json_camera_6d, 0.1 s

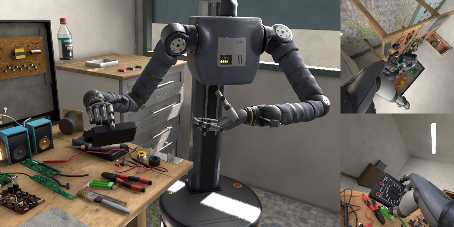R -174 60 861, 28 84 -47, 24 -53 -81, 49, tips 15 7 125, 16 98 123, 6 45 63, -10 43 56, -22 42 51. L 120 -17 945, -79 -56 -25, 61 -78 -14, 96, tips 15 10 124, 21 -103 125, 4 -104 125, -13 -104 122, -27 -99 105. Camera 1170, 2 -95 -32
{"right": {"position": [-0.174, 0.060, 0.861], "rotation": [0.931, -0.116, 0.345, 0.235, -0.531, -0.814], "gripper": 0.049, "thumb": [0.015, 0.007, 0.125], "index": [0.016, 0.098, 0.123], "middle": [0.006, 0.045, 0.063], "ring": [-0.010, 0.043, 0.056], "little": [-0.022, 0.042, 0.051]}, "left": {"position": [0.120, -0.017, 0.945], "rotation": [0.115, 0.263, -0.958, 0.605, -0.783, -0.142], "gripper": 0.096, "thumb": [0.015, 0.010, 0.124], "index": [0.021, -0.103, 0.125], "middle": [0.004, -0.104, 0.125], "ring": [-0.013, -0.104, 0.122], "little": [-0.027, -0.099, 0.105]}}

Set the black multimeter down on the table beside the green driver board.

{"right": {"position": [-0.192, 0.067, 0.866], "rotation": [0.984, -0.053, 0.169, 0.132, -0.412, -0.902], "gripper": 0.034, "thumb": [0.019, 0.057, 0.112], "index": [0.021, 0.032, 0.107], "middle": [0.006, 0.044, 0.063], "ring": [-0.011, 0.043, 0.056], "little": [-0.021, 0.042, 0.051]}, "left": {"position": [0.119, -0.017, 0.945], "rotation": [0.115, 0.262, -0.958, 0.605, -0.783, -0.141], "gripper": 0.096, "thumb": [0.015, 0.011, 0.123], "index": [0.021, -0.103, 0.125], "middle": [0.004, -0.104, 0.125], "ring": [-0.013, -0.104, 0.122], "little": [-0.028, -0.102, 0.103]}}
